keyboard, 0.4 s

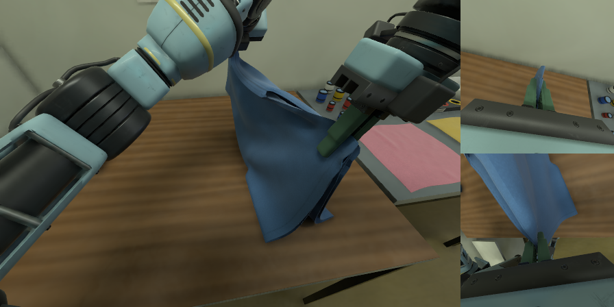R 144 176 188, -34 94 -5, 92 35 16, 4. L 9 143 555, -12 64 76, 99 0 16, 6. Base. Head 8 45. Camera 383, 0 71 71, 100 0 0

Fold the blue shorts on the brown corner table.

R> d35 r24 w5 k1 j4 x4 L> d19 r24 i3 j1 x2
